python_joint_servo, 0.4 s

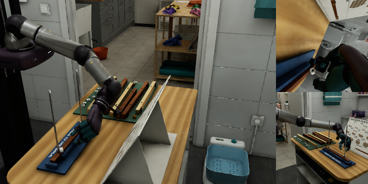R joints -9 112 -99 57 53 59 -2, 542 -389 78, -74 -49 -46, 62 -77 -16, 18, tips 15 24 124, 15 69 125, 6 43 74, -10 40 66, -21 39 60. Torso joints 752. Base. Camera 1011 -1160 689, -26 86 -44, 96 28 0
arm.servo_j([-0.153, 1.955, -1.728, 0.987, 0.918, 1.027, -0.037])
arm.gripper.move(0.018)
arm.move_thumb(0.015, 0.024, 0.124)
arm.move_index(0.015, 0.069, 0.125)
arm.move_middle(0.006, 0.043, 0.074)
arm.move_ring(-0.010, 0.040, 0.066)
arm.move_little(-0.021, 0.039, 0.060)
torso.move(0.752)
base.move(0.000, 0.000, 0.000)

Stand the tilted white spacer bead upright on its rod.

arm.servo_j([-0.097, 1.976, -1.733, 0.964, 0.921, 0.997, -0.034])
arm.move_thumb(0.015, 0.023, 0.124)
arm.move_index(0.015, 0.070, 0.125)
arm.move_middle(0.006, 0.044, 0.074)
arm.move_ring(-0.010, 0.041, 0.066)
arm.move_little(-0.021, 0.039, 0.059)
